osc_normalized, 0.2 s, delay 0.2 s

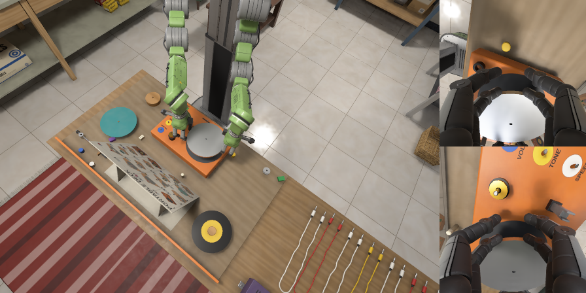R 498 199 127, -3 7 -100, -94 -34 1, 34, tips 19 -25 146, 18 25 147, -18 25 146, -18 -25 146. L 424 405 130, 3 -7 -100, 94 35 0, 33, tips 18 25 146, 18 -25 146, -18 -25 147, -18 25 146. Base. Camera 876 588 1114, -39 -20 -90, -61 78 10

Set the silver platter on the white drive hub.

[0.000, -0.004, -0.041, 0.000, 0.000, 0.000, 0.46, 0.000, 0.000, 0.000, 0.000, 0.000, 0.000, 0.000, 0.000, 0.000, 0.000, 0.000, 0.000, 0.000, -0.004, -0.043, 0.000, 0.000, 0.000, 0.46, 0.000, 0.000, 0.000, 0.000, 0.000, 0.000, 0.000, 0.000, 0.000, 0.000, 0.000, 0.000, 0.000, 0.000, 0.000]
